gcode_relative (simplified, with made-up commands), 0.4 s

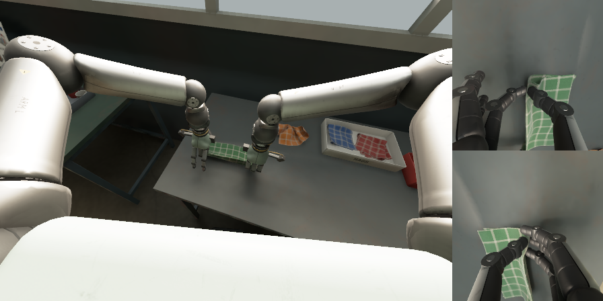R 442 -86 867, 1 0 -100, -98 22 -1, 0, tips 0 -8 144, 23 -2 144, 0 10 147, -23 1 145. L 492 132 868, 1 0 -100, 98 -22 1, 0, tips 0 8 145, 23 -78 145, 0 -8 147, -23 -78 145. Base. Head 5 56. Camera 126 6 1444, 55 5 -83, 9 -100 0

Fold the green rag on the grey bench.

T1 G91 G1 X-29.9 Y6.6 Z-21.0 A0.0 B0.0 C0.0 S0.2
T2 G91 G1 X-29.8 Y6.9 Z-21.8 A-0.1 B0.5 C0.0 S0.6
